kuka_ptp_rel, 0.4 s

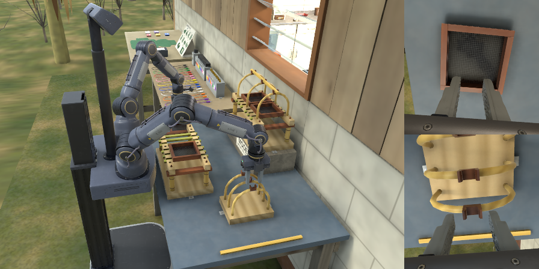R joints 17 40 -3 65 -19 69 -103, 554 -415 210, 0 0 -100, 100 0 0, 44. L joints 27 29 -14 96 -10 43 -37, 400 482 129, 3 -2 -100, -7 -100 1, 28. Torso joints 572. Base. Camera 53 -1481 1093, 22 84 -50, 97 -24 1

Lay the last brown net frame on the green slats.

L: PTP_REL {A1 7.17, A2 11.34, A3 1.11, A4 -10.00, A5 2.05, A6 -1.53, A7 -5.48}
